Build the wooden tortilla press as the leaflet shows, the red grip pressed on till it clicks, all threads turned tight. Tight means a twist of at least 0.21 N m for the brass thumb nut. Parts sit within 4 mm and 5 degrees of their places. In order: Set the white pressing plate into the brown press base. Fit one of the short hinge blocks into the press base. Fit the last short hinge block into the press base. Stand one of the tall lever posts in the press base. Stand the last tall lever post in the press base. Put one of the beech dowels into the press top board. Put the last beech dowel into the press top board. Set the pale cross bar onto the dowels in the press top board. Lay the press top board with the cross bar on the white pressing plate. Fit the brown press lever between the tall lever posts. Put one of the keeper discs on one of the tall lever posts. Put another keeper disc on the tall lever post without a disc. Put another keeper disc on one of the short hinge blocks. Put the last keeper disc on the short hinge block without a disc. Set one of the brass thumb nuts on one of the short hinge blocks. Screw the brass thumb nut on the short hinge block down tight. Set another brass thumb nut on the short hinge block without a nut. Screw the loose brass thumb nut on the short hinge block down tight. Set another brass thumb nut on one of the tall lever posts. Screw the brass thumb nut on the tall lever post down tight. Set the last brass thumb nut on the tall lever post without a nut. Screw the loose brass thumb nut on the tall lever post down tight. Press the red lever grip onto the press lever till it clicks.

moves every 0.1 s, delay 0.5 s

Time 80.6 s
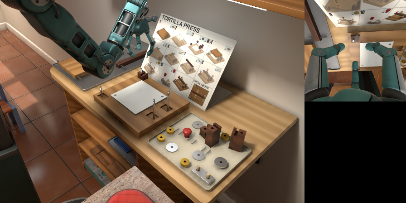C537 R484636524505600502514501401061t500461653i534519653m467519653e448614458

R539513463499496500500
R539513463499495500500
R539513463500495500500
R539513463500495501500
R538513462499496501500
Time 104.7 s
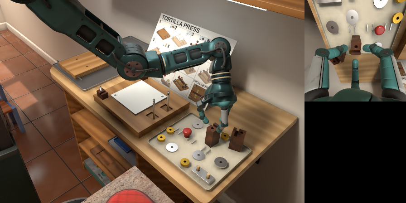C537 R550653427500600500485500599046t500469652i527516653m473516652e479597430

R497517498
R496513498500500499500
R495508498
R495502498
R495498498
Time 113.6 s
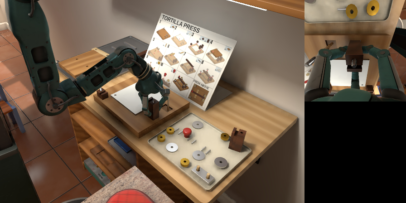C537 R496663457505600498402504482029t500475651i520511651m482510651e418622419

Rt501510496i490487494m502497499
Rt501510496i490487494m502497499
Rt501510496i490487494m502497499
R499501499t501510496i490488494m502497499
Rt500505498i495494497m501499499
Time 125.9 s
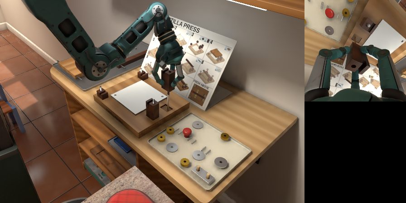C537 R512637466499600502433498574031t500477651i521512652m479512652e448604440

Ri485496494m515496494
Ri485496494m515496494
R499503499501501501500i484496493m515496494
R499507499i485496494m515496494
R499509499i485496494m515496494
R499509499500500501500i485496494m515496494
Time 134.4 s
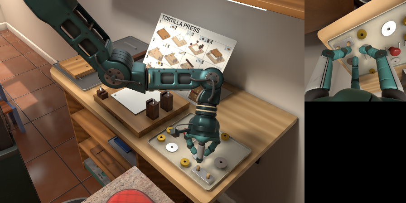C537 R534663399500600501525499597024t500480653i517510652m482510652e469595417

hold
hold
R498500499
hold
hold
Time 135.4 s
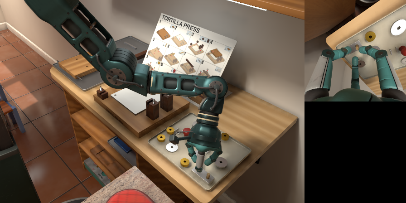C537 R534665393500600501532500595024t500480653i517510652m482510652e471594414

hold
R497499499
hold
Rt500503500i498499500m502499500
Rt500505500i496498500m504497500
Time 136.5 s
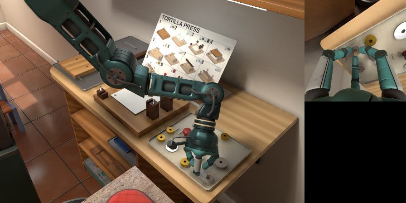C537 R533671395500600500531499595020t500482653i516509653m484509653e471594415

Rt500506496i492496495m508495495
Rt500511493i485492490m515491490
Rt500515492i481489488m519489487
hold
hold
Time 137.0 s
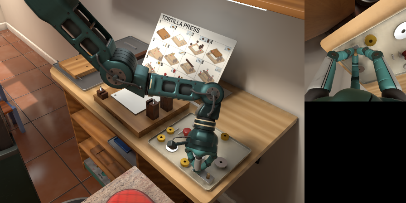C537 R533671395500600500531499595007t500489653i511506653m490506654e471594415

Rt500513493
R497498499i482490488
hold
hold
hold
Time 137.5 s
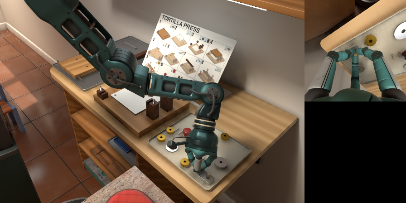C537 R533671395500600500531499595004t500491652i510506652m491505652e471594415

R497498499
R497494499
R497490499
R497487499
R497485499
R497481499
R498476500
R499467506500497500500
R501462515501493501500
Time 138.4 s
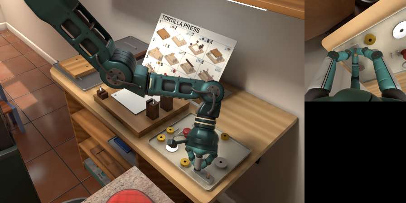C537 R533668395501600500531499595004t500491652i510506652m491505652e471595415

R503474532502485501500
R505490548503479502500
R504501556504476502500
R504502556504476502500
R500503555504476502500
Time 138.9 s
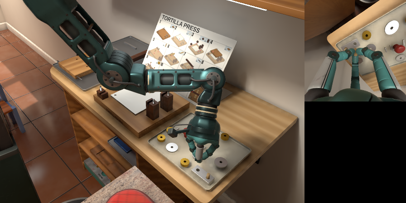C537 R533657396501600500530499595004t500491652i510506652m491505652e468596415

R497502556504475502500
R493502555504475501500
R491501555504475501500
R489501555503475501500
R487501555503475501500
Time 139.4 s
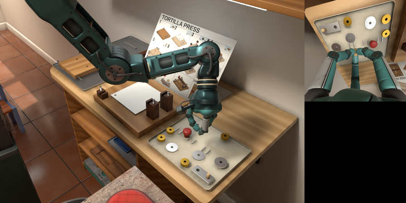C537 R536651419497600505495495600004t500491652i510506652m491505652e468597424

R483501553502475501500
R480501552502475501500
R477501552502475501500
R475501551503475501500
R473500549502475501500
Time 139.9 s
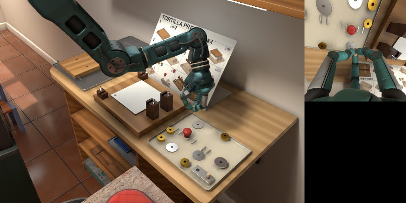C537 R533651449491599507453489587004t500491652i510506652m491505652e464597435

R471500547502475501500
R468500546502475501500
R466501545502475500500
R463500544502475500500
R461500542502475500500
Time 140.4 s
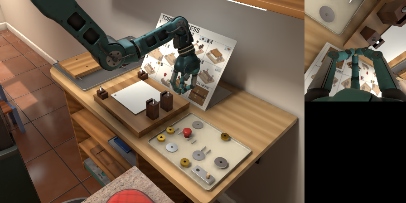C537 R524652477486599505419486557004t500491652i510506652m491505652e459598445

R460499539502476500500
R458499538502476499500
R456499536502475499500
R454500535502475499500
R453499532502476499500
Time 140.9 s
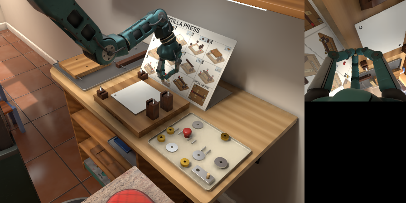C537 R508652502484599500403484516004t500491652i510506652m491505652e451598453

R451499530502476499500
R450499528502476499500
R449499525502476499500
R448498523503476499500
R446498520503476499500
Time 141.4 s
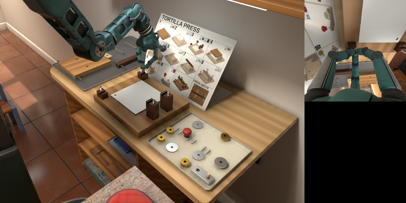C537 R486652522486599495405485472004t500491652i510506652m491505652e442598459

R445498518503477498500
R444498516503477498500
R444498513504477498500i481491488m519490488
R444498510504477499500i481491488m519490488
R444498508504478499500i481491488m519490488
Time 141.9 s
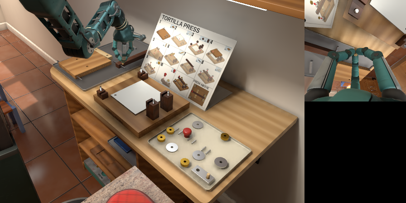C537 R461652537491599493426489434004t500491652i510506652m491505652e432599463

R446501507503479498500i481491488m519490488
R456512504503482499500i481491488m519490488
R468522502502487499500i481491488m519490488
R483524500501493500500i481491488m519490487
R493519499i481491488m519490487
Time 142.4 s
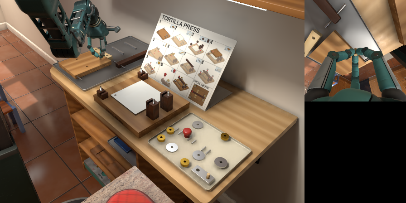C537 R433651546498600496459496409004t500491652i510506652m491505652e421599464

R499512498501500501500i481491488m519490488
R500507497i481491488m519490488
Ri481491488m519490488
Ri481491488m519490488
Ri481491488m519490488
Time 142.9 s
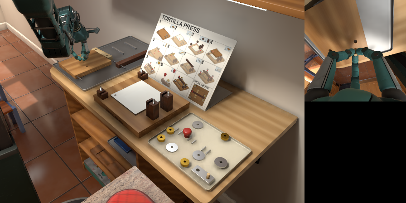C537 R413657550501600499486500401004t500491652i510506652m491505652e414599464

Ri481491488m519490488
Ri481491488m519490487
Ri481491488m519491487
Ri481491488m519491488
Ri481491488m519491488
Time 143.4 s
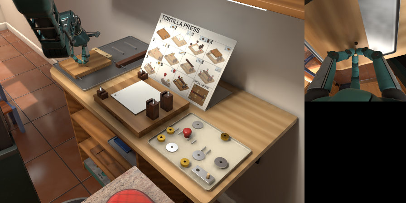C537 R413661550500600500486500401004t500491652i510506652m491505652e415599463

Ri481491488m519491488
Ri481491488m519491488
Ri481491488m519491488
R500500498i481491488m519491488
R504501500499500500500i481491488m519491488
R509502501497500501500i481491488m519491488
R510502501497500501500i481491488m519491488
R507503501497500501500i481491488m519491488
R503506499i481491488m519491488
R501506498i481491488m519491488
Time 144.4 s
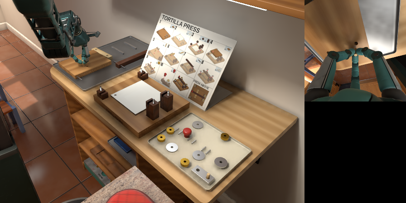C537 R413661550500600500486500401004t500491652i510506652m491505652e415599464

R499504497i481491488m519491488
Ri481491488m519491488
Ri481491488m519491488
Ri481491488m519491488
Ri481491488m519491488
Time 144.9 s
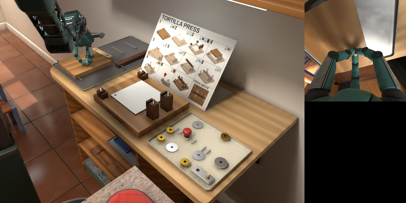C537 R417663551499600495486495401004t500491652i510506652m491505652e416597467

Ri481491488m519491488
Ri481491488m519491488
Ri481491488m519491488
R500499497i481491488m519491488
Ri481491488m519491488
R499500497i481491488m519491488
R499500497i481491488m519491488
R499501497i481491488m519491488
R499504497i481491488m519491488
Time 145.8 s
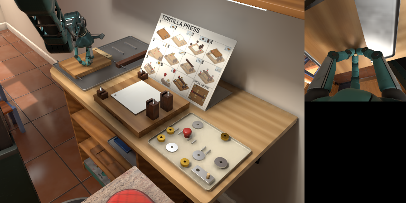C537 R417664551499600496485495401004t500491652i510506652m491505652e416597467

R499506497i481491488m519491488
Ri481491488m519491488
Ri481491488m519491488
Ri481491488m519491488
Ri481491488m519491488
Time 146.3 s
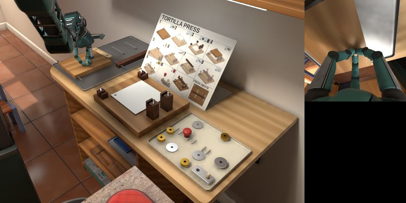C537 R417664551499600496486495401004t500491652i510506652m491505652e416597467

Rt500507496i489495494m511495494
Rt500501500i499499500m501499500
Rt500499500i501500500m499500500
Rt500499500i501501500m499501500
Rt500498499i502501499m499501499
Rt500498499m498501499
Rt500492500i506504500m493504500
Rt500491501
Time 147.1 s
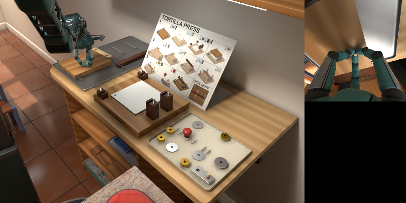C537 R417665551499600496485495401005t500490652i510506652m490506652e416597467

Rt500493501m495503501
Rt500495501
hold
hold
hold
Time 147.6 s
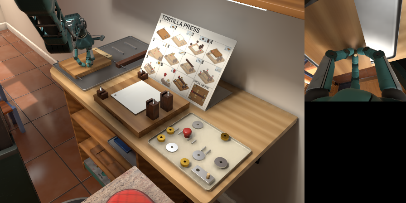C537 R417666550499600495485495401013t500486651i513508652m487507652e416597467

hold
R500495498
R500486498t500499501
R500474498t500501500
R500463496
R504463488500504500500t500502500
R512473474500510500500t500501500
R520487461499515499500
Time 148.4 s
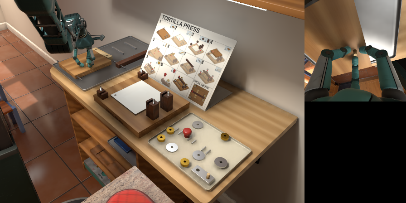C537 R417665550499600496486495401025t500478652i518510652m482510653e416597467

R525496453499518499500
R528500450499521499500
R529501448499521499500
R528501449499521499500
R528502449499521499500
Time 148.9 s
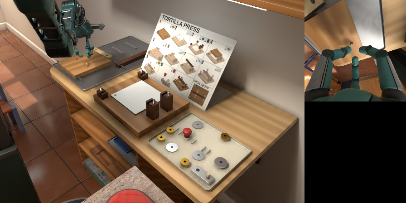C537 R419649546498600497479496402024t500480653i518510652m482510653e417600462

R528502449499521499500
R528502448499521499500
R528502449500521499500
R528502449500521499500
R528501449499521499500
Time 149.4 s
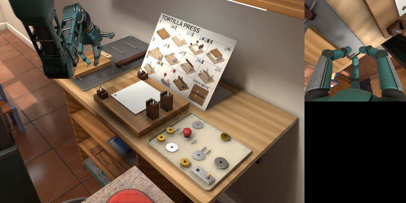C537 R433648522498600497447496415024t500480653i518510652m482510653e420608442

R527501449499520500500
R527501450499520499500
R526502450499521499500
R527502450499521499500
R528501451499520499500
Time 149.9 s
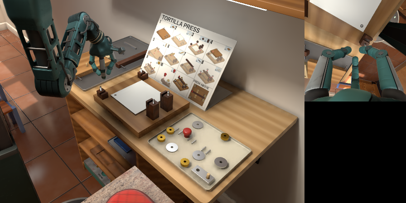C537 R448648496498600498420497441024t500480653i518510652m482510653e420611423

R531501453499520499500
R533502456500520498500
R536502458500520498500
R538501458499521499500
R540501458499521499500
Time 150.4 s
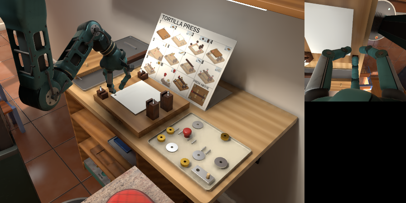C537 R463648471497600499403497474024t500480653i518510652m482510653e414611409

R540501458499521499500
R540501457499521499500
R540501457499521499500
R541501457499520499500
R541501457499520499500
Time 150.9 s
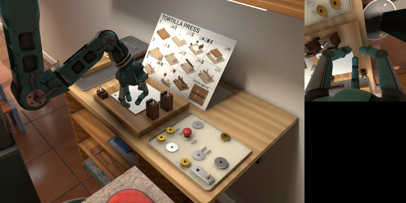C537 R480648448497600500401497510024t500480653i518510652m482510653e409610412

R541500457499521499500
R540500457499521499500
R541500457499521498500
R540500458499521499500
R540500458499521499500
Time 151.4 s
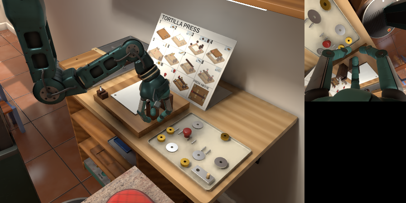C537 R500648428498600501411498546024t500480653i518510652m482510653e421611420

R539500458499520499500
R536504461499519499500
R530512468500516499500
R521521476500512499500
R511528486499507499500
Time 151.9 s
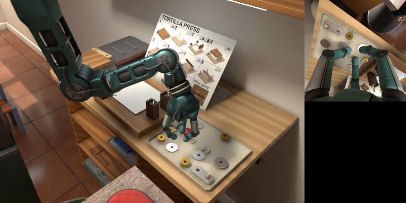C537 R521649406499600501434499575024t500480653i518510652m482510653e443608419

R504529493499503499500
R500524498
R498516499
R497509500
R497505500
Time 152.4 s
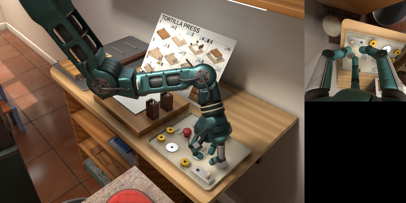C537 R538653388499600501461499592024t500480653i518510652m482510653e463599412

hold
hold
hold
hold
hold
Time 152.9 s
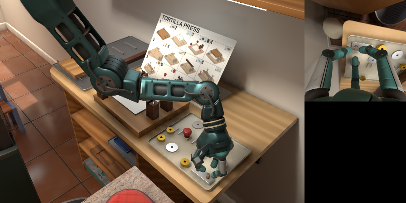C537 R540664387500600500463500593024t500480653i518510652m482510653e465598412

hold
R498500500
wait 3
R497507499
R496514499500501500500
R496516499
R498511499
R497506499501500500500
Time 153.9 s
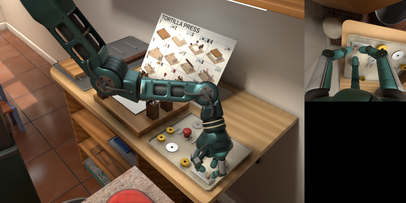C537 R540664387500600500463500593024t500480653i518510652m482510653e465598412

R497502499
hold
hold
Rt500503500i498499500m503498500
Rt500505500i496498500m505497500
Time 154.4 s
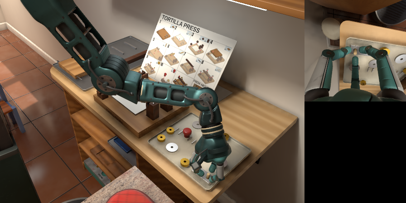C537 R540670387500600500464500593024t500480653i518510652m482510653e466598412

Rt500505500
Rt500505500i496498500m505497500
Rt500505500i496498500m505497500
Rt500505500i496498500m505497500
Rt500505500i496498500m505497500
Rt500502499i499500499m502499499
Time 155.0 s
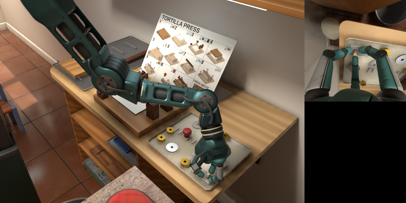C537 R539671387500600501464499593020t500482653i516509652m484509653e466598412

Rt500506497i493496496m508495495
Rt500511493i486492491m515491490
Rt500515491i481489488m519489486
hold
hold
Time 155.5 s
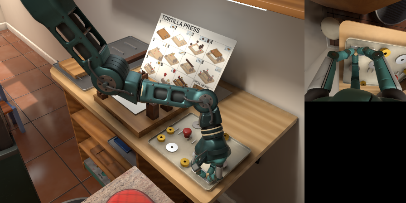C537 R539670387500600501464499593007t500489653i512507653m490506654e466598412

Rm518490488
R498499499
hold
hold
hold
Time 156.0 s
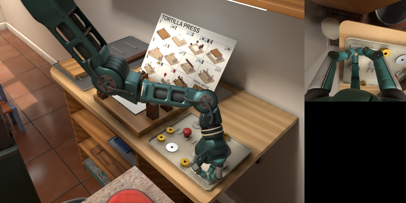C537 R540671387500600501464499593004t500491652i511506652m492505652e466598412

R497498499
R498493499
R498489499
R498486499
R497483499
R498476499
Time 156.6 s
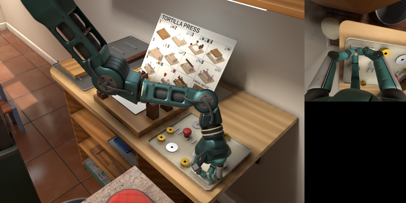C537 R540671387500600501464499593004t500491652i511506652m492505652e466597412

R498468499
R497458501500499500500
R494453505500497500500
R486460515500493500500
R477472526500489501500
